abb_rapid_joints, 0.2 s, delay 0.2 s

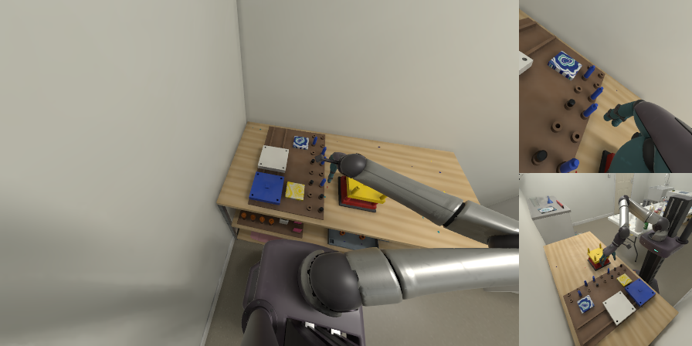R joints 71 72 84 124 62 -57 -107, 508 -54 158, 6 -1 -100, 99 -10 6, 96, tips 15 -9 124, 24 103 125, 7 104 125, -10 40 66, -21 39 60. Torso joints 726. Base. Camera 10 167 799, 54 12 -83, 21 -98 0
MoveAbsJ [71.4,71.7,83.6,124.3,61.9,-56.9,-107.0], vmax, fine, tool0;
g_MoveTo 96.0;
Set_thumb [14.9,-9.5,123.9];
Set_index [24.1,103.1,124.9];
Set_middle [6.6,103.5,125.0];
Set_ring [-9.6,40.2,66.0];
Set_little [-21.4,39.0,59.6];
Set_torso [726.4];
Set_base [0.0,0.0,0.0];

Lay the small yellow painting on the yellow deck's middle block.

MoveAbsJ [58.5,77.6,77.1,130.9,50.9,-65.9,-91.9], vmax, fine, tool0;
Set_thumb [15.1,-9.1,124.4];
Set_index [24.0,102.7,125.6];
Set_middle [6.6,103.6,124.9];
Set_ring [-9.6,40.2,66.1];
Set_little [-21.2,39.1,58.9];
